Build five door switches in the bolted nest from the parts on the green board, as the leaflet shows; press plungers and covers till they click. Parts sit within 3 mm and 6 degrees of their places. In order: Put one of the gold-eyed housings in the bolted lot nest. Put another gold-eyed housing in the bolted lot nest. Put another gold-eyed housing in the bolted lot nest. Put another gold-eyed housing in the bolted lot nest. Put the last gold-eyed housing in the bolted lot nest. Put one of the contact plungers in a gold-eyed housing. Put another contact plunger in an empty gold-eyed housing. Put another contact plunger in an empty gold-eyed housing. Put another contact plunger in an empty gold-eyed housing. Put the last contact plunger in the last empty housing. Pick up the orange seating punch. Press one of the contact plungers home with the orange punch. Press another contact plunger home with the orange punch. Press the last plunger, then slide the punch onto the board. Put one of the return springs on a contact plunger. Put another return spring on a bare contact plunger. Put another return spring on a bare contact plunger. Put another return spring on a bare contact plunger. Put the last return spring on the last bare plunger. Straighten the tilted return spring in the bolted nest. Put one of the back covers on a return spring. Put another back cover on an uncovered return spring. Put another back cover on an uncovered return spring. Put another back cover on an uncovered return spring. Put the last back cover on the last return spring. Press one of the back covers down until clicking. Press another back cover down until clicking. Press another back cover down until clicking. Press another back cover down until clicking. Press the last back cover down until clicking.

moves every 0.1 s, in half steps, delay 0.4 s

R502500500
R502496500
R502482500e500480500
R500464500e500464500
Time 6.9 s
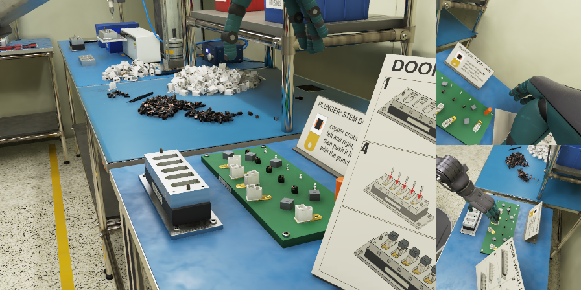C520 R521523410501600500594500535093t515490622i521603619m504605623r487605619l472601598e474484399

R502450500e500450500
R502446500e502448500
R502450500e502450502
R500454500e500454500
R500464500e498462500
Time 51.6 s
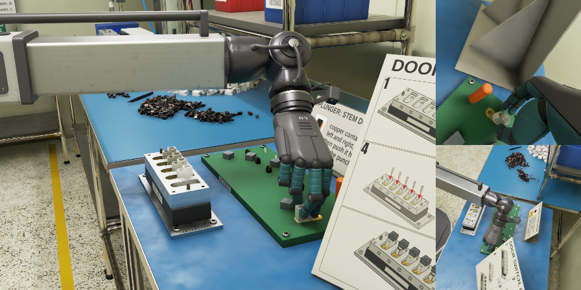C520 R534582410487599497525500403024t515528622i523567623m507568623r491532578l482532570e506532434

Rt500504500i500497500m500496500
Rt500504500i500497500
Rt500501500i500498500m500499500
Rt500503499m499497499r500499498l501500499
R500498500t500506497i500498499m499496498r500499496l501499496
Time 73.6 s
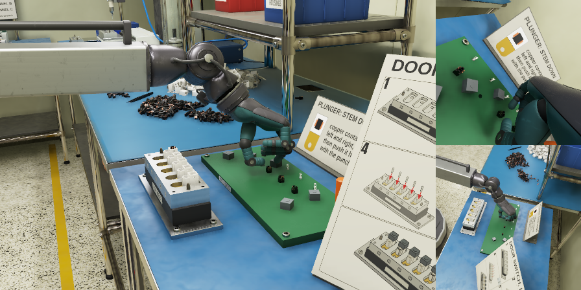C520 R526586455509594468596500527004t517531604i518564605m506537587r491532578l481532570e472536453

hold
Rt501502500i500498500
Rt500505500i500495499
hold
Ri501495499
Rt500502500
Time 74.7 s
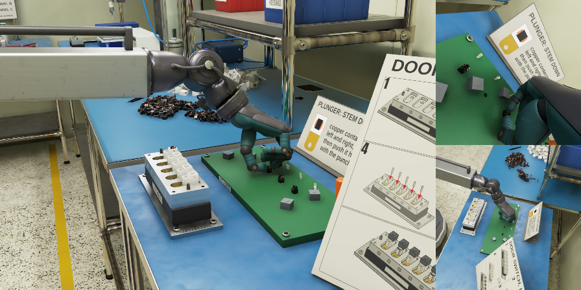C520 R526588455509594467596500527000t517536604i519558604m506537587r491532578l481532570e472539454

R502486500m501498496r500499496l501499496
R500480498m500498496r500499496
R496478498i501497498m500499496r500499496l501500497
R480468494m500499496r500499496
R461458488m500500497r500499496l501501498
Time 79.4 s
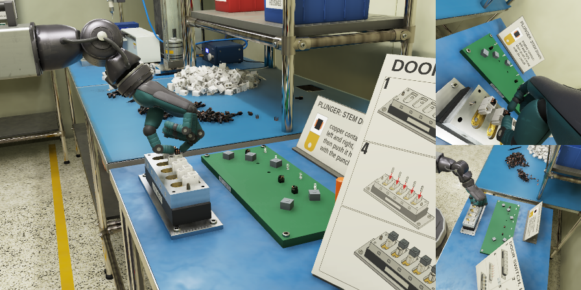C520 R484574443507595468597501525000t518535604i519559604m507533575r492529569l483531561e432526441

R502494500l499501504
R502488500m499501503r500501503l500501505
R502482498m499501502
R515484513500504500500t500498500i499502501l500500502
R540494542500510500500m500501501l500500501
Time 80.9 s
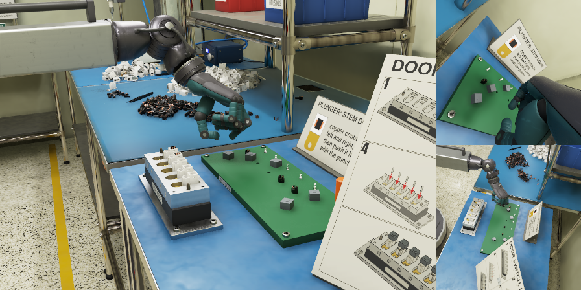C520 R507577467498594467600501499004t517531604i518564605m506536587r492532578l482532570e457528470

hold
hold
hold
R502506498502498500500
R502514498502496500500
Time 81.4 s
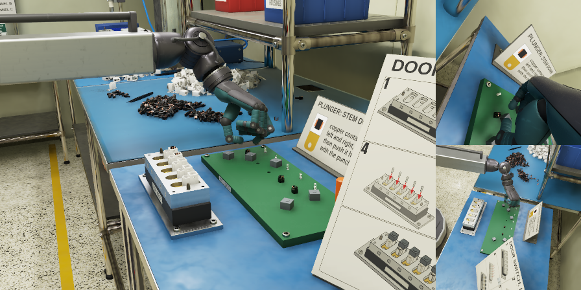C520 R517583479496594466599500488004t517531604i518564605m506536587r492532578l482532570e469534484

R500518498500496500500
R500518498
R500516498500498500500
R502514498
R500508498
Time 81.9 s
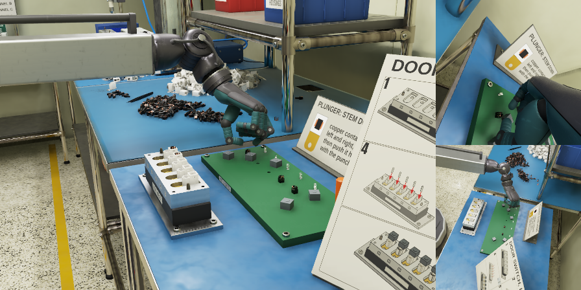C520 R517584479496594467599500490004t517531604i518564605m506536587r492532578l482532570e469535484

R500508498
hold
hold
Rt500502500i500498499
Rt501505500i501495499
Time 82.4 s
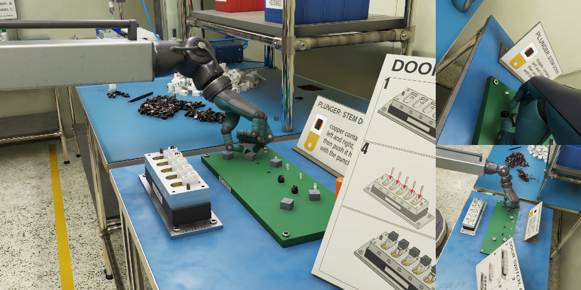C520 R517588479497594466600500491004t517531604i518564605m506536587r492532578l482532570e469538483

Rt500505500
Ri501496499
Ri500497500
Rt500498500i500499500
Rt500500498i500497498m500499497r500499497l501500498
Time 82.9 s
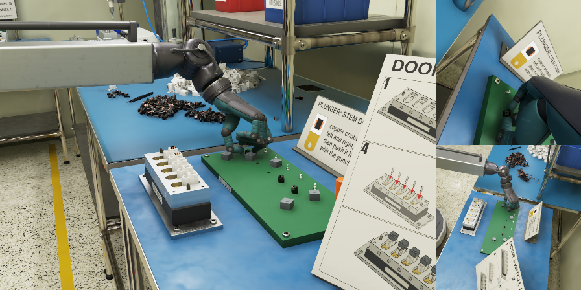C520 R517588478497594466600500491000t518534604i519561604m506536587r492532578l482532570e468539483

Rt501501498m500498496r500499496l502499496
Rt501503499i501496498m500498496r500499496
R502492498m500498496r500499496l501499496
R502484498t500502500m500498496r500499496l501500497
R500480498t499503499m500499496r500499496l501500497
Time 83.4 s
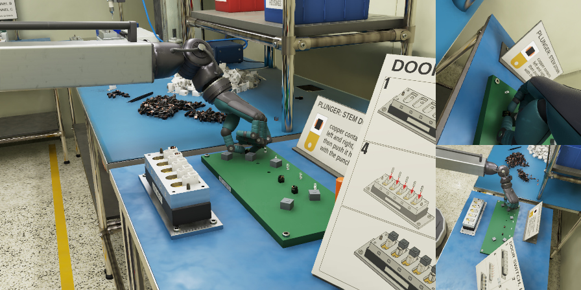C520 R517588479497594466600500491000t517535603i519558603m506536585r492531576l482532569e468539483

R498480496m500499496r500499496l501500498
R490470483500498500500r500500496l501500498
R479460466500496500500
R463456442500488500500i500496498m500500498
R451460427500482502500
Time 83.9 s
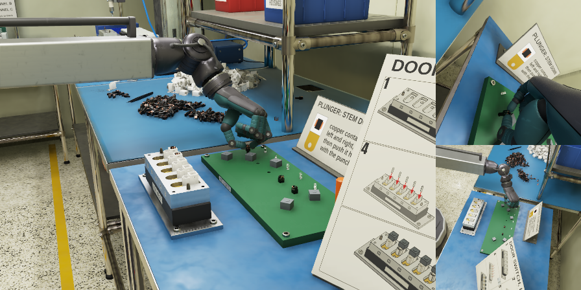C520 R517585478497594466600500491000t518537604i519557603m506533579r492530571l483531563e468537483

R444460416500480502500
R442460414500478502500
R442462414500476502500
R444466416500476502500
R444482416500478502500
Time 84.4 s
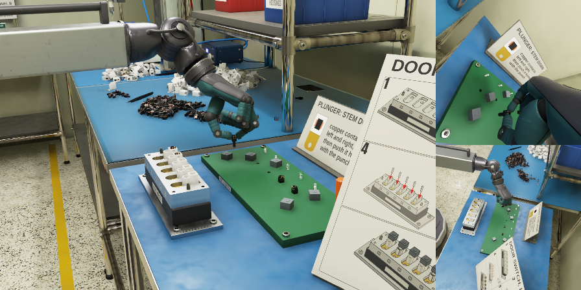C520 R508576466500594466600500501000t518537604i519558604m506533576r492530568l483531561e460529471

R446498418500480502500
R456504432500486502500
R469506449500492502500
R484504474
R497502492
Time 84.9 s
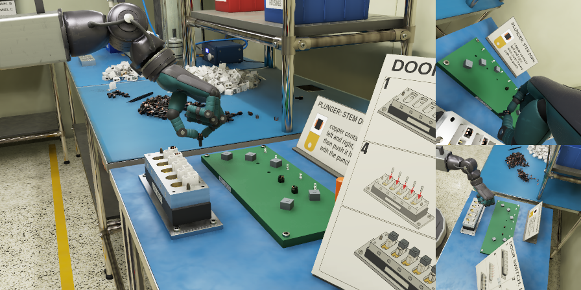C520 R493568444506594467598501522000t518537604i519558604m506533575r492530568l483531561e442521446

hold
hold
hold
hold
R500506502500502498500
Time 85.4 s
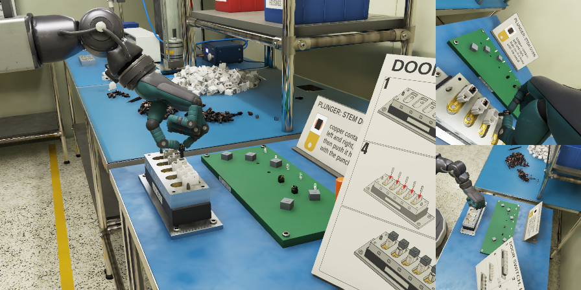C520 R487569435508594467596502527000t518537604i519558604m506533575r492530568l483531561e434522435

R498512502502504496500
R500516502508504503500
R502518500511502513500
R502516498511500515500
R502510498507500511500
R502506498
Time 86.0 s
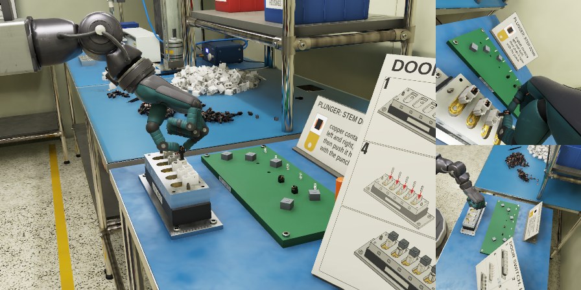C520 R487570436508594468597500525000t518537604i519558604m506533575r492530568l483531561e433523435

hold
R502502498
R504502498498500498500
R502502498495500493500
R500502500493500489500
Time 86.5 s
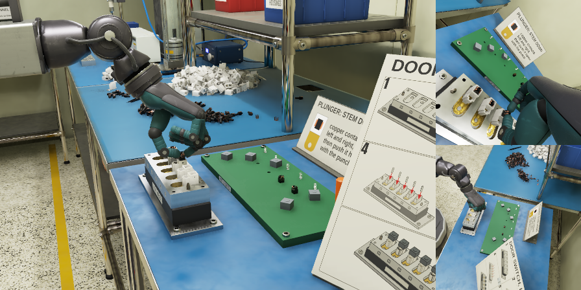C520 R487573436500597474597507525000t518537604i519558604m506533575r492530568l483531561e437523433

R498502502493500489500
R500502502495500491500
hold
hold
hold
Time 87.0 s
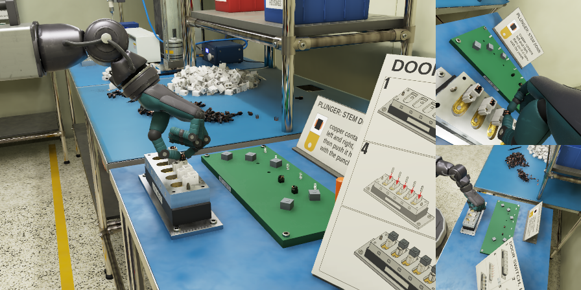C520 R487574435505595471597503525000t518537604i519558604m506533575r492530568l483531561e436525434

Rt500501499i500498499
Rt500500501i500501500r500500499l500500499
Rt500499500r500500499l500500499
Rr500500501l500500501
Rt500498500i500501500r500500501l500500501
Rt500498500
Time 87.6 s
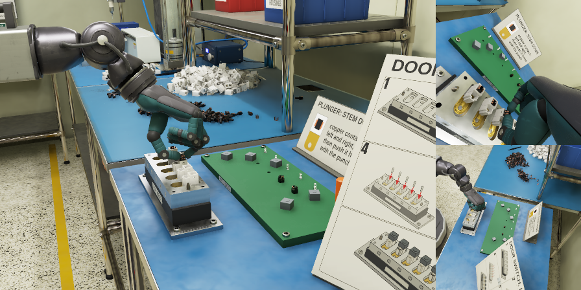C520 R487574436507595469597501525000t518537604i519558604m506533575r492530568l483531561e434526435

Rt500497500i499502501
Rt500498500i500503500m500501503r500500502l500501502
R502498498i500502500m500502507r499500503l500501504
R502492498i500501500m500502507r499502505l500502504
R502488500t500501500m500502507r499502505l500501502
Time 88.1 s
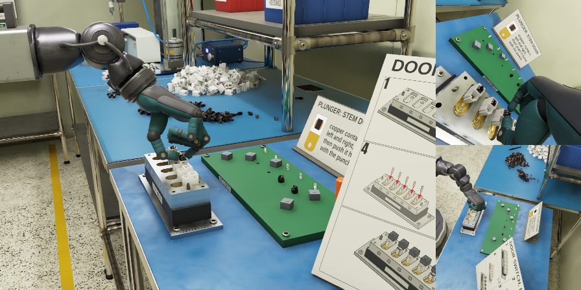C520 R487574436507595469597501525000t518535604i519560604m506533575r492530569l482531561e434526435

R500482500r500501503l500501502
R520486504t500498500i500502500m500501503r500500504l500500505
R553494509t500498500m500501502
R583506514498498500500l500500504
R597516517
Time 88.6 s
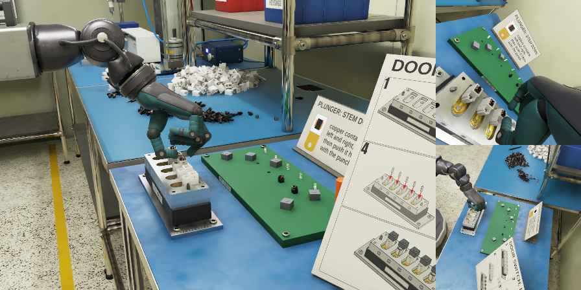C520 R487573435507595469597501525000t518533604i519562605m506535583r492531574l482532565e434525435

R601524518
R601530518500498498500
R597534517
R593536517498496498500
R581534514
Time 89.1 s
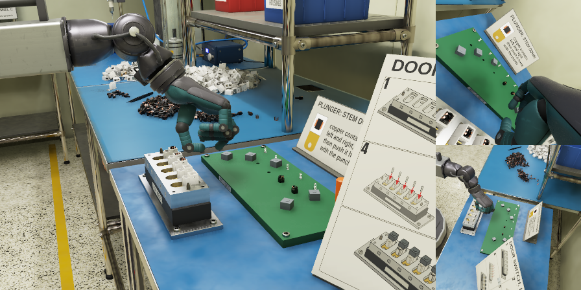C520 R502572438507594468597501526004t518532604i519564605m506536586r492531578l482532570e448524438

R559530510
R536522505
R516510502
R504502498
R500500498500500498500
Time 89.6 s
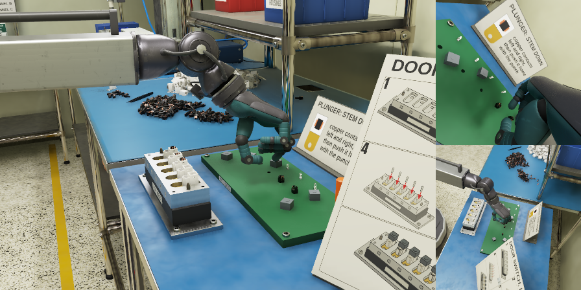C520 R526580443508594467596501528004t518532604i519564605m506536586r492531579l482532570e472531443

hold
hold
R500506500500502500500
R500514500500504500500
R500518500
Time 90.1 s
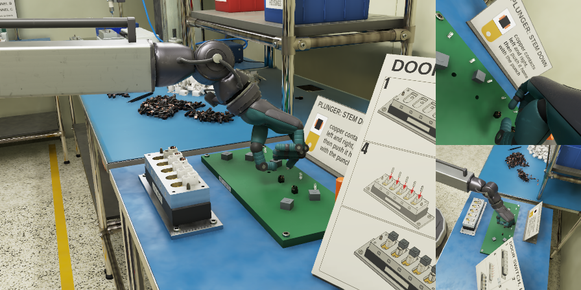C520 R531583443509594467596500528004t518532604i519564605m506536586r492531579l482532570e476534444

R500518500500502500500
R500516500
R500514500
R502508498
R502504498
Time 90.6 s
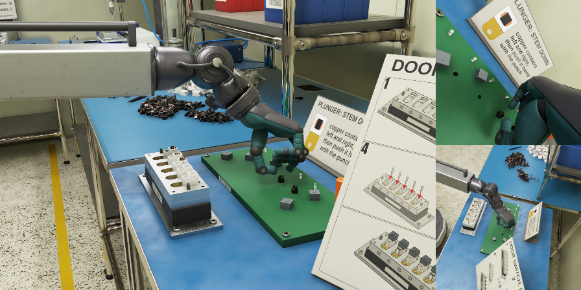C520 R530585444509594467597500526004t518532604i519564605m506536586r492531579l482532570e476536444

hold
Rt500502500i500499500
R500500500t500505500i500496499
hold
Ri500496499
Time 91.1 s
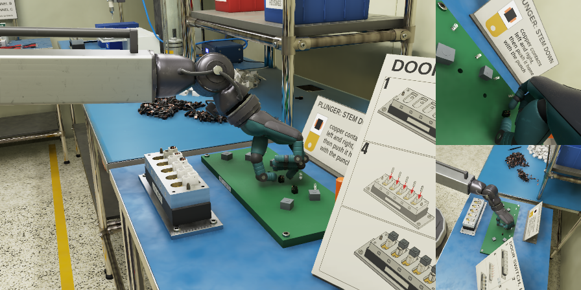C520 R531588443509594467597500525004t518532604i519564605m506536586r492531579l482532570e476539444

Ri501496500
Rt499501500i500497500
Rt500499500i500500501
Rt500500499i500498499m500499498r500500498l501500499
Rt501501498m500498496r500499496l501499496
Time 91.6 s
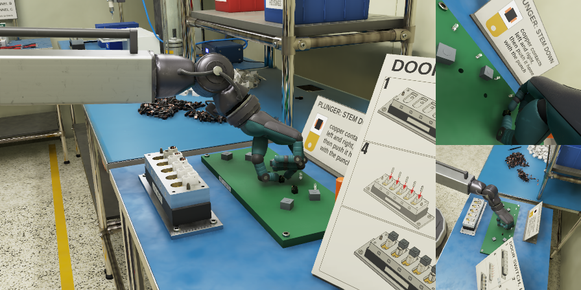C520 R530588444509594467597500525000t518536604i519560604m507536586r492531579l482532570e476539444

R500492500t500503499i501496498m500498496
R500484500t500503499m500498496r500499496l501499496
R500480500t500503499m500498496r500499496l501499496
R498480498t500504498m500499496r500499496l501500497
R483470492m500499496r500499496l501500498
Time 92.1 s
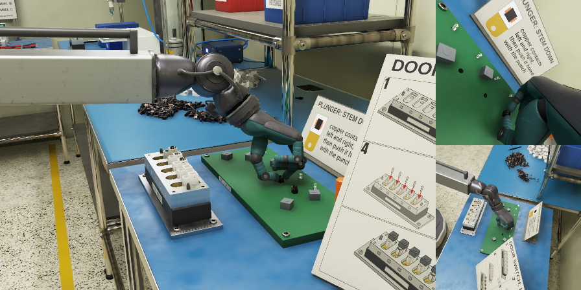C520 R530588444509594467597500525000t518536604i519558604m507535585r492531577l482532569e476539444

R461458484t500503499i500497498r500499496l500500498
R436450474m500500497
R417450466
R405452461500498502500
R403454461
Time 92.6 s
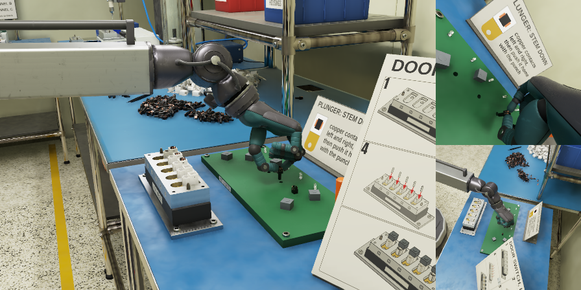C520 R529583443509594467597500525000t518537603i519557604m507533578r492529571l483531563e475534444

R403468463500498504500
R407484465
R421498468
R442504476
R469504487
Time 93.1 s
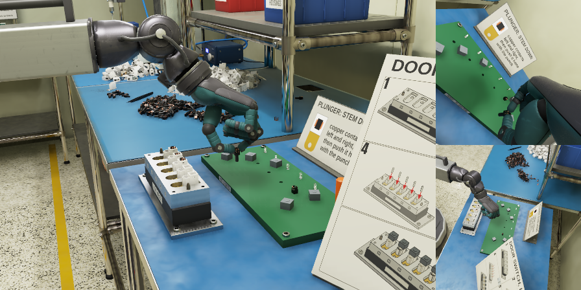C520 R508570435509594467596500527000t517537604i519557604m507533576r492529569l483530561e453523435

hold
hold
Rm500500501r500501499l501501501
R502502500
R502508498498502500500i501497499
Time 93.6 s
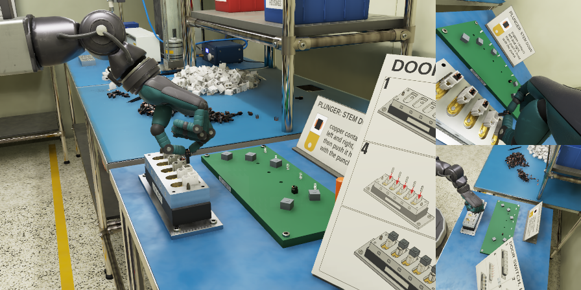C520 R490569428509594467596501527000t517537604i519557604m507533576r492529569l483530561e436522429

R502514498500504500500
R502516498505504507500
R502516498509502515500
R502514500509500515500l500500501
R502512500507500511500t501502499m500500501l500500502
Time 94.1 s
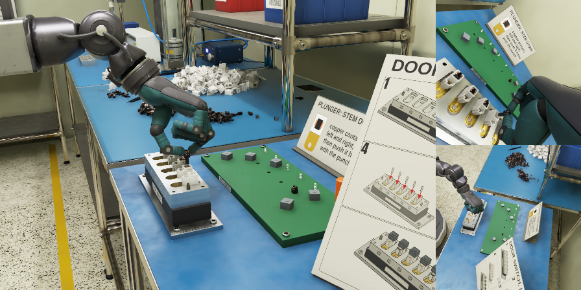C520 R490569428508594467596501526000t517537604i519557604m507533576r492530569l483531561e436522429

Ri500498499r499500500
R502504496m500501502
R504502496l501500502
R504502498498500496500r500500501
R502502500497500492500m500500501
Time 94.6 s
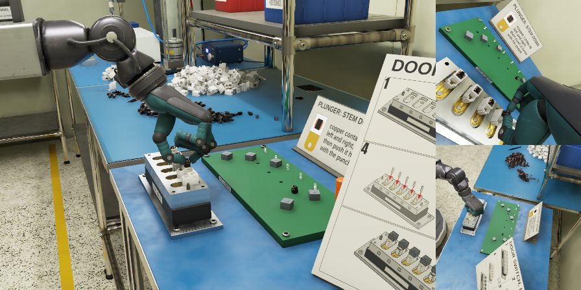C520 R490573428499596472596508525000t518537604i520557604m507533577r492530569l483531562e440523428

R500502500493500489500
R498502500493500491500
R500500502495500491500r500500498
Ri500497498
Rm500500499
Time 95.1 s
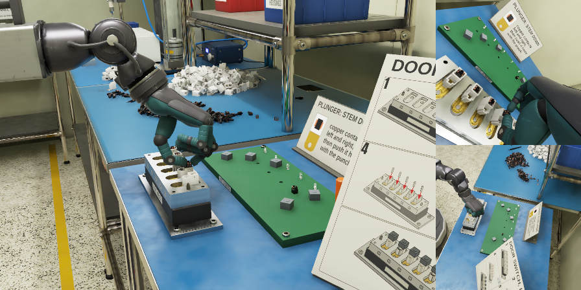C520 R490574428501596471597506525000t518537604i519558604m507534579r492530572l483531563e440524428

R500502500
hold
Rr500500498
hold
Rm500500499r500500497l501500500
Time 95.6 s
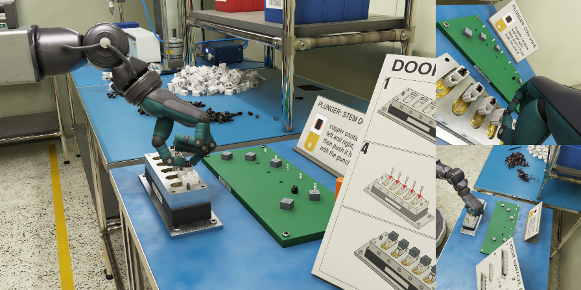C520 R490574428507594468597502525000t518537604i519557604m507534579r492530571l483531563e437526429

Rt500501499i500499499r500500499l501500500
Rt500499500i500499500m500500501r500500501l500500501
Ri500501500m500500501r500500501l500500501
hold
Rt500499500i500501500
Rt500498500i500501500
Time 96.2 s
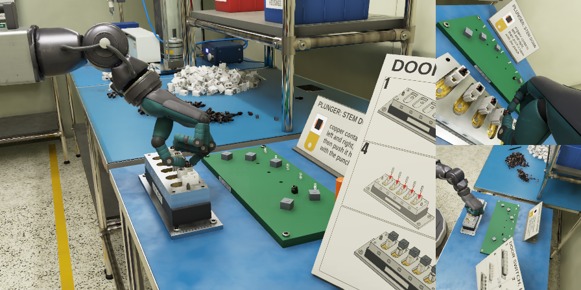C520 R490574428507594468597502525000t518537604i519558604m507534578r492530571l483531563e437526429

Rt500496501i499503500
Rt500497500
Rt500499500m500501503r499501502l500501502
Rr499501503l500500504
R502498500m500501503l500500504
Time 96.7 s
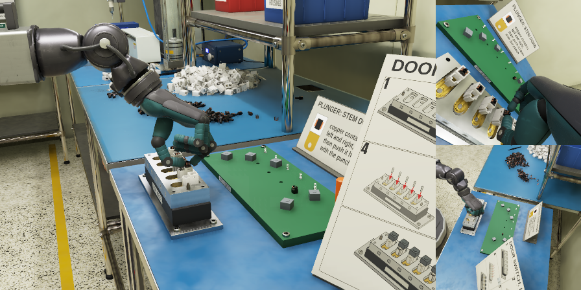C520 R490574428507594468597502525000t518535604i519559604m507534578r492530572l483531563e437526429

R502494500t499501500m499501503r500501503l500500504
R502488498m499501503
R502482498m500501503r500500502l500501502
R520484502t500498500i500502500m500501503l500501502
R554494505
R586506508498498500500m500501502
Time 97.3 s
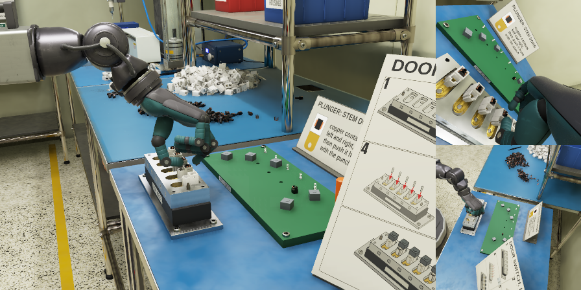C520 R490573428507594468597502525000t518533604i518562604m507535582r491531576l482531567e437525429

R602516510498496498500l500501501
R606524510
R604530508500496498500
R600534508500496498500
R596536507500496496500
